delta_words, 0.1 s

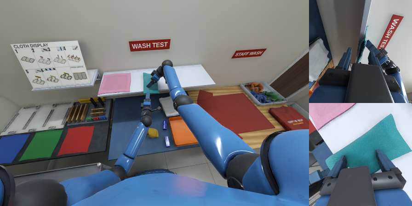R -33 577 675, -54 82 19, 33 0 94, 92. L -49 602 533, 2 8 100, 1 -100 8, 53. Base. Head -6 52. Camera 1761, 0 79 62, 100 0 0

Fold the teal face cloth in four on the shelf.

R down 3 tipaway 0 L right 21 away 13 ccw 1 B500500500 E500500
